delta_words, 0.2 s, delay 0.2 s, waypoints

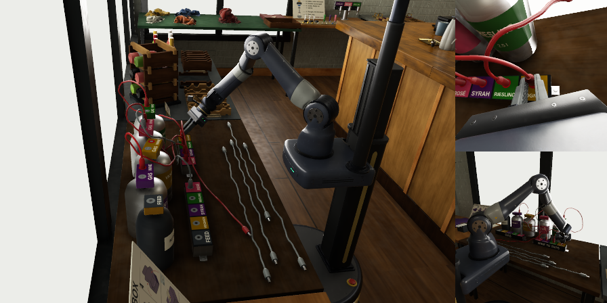R -157 814 1605, -64 71 -30, -42 1 91, 16. Base. Camera 891, 3 49 87, 100 -6 0

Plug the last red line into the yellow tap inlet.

R down 1 tipright 1 close 16 B500500500
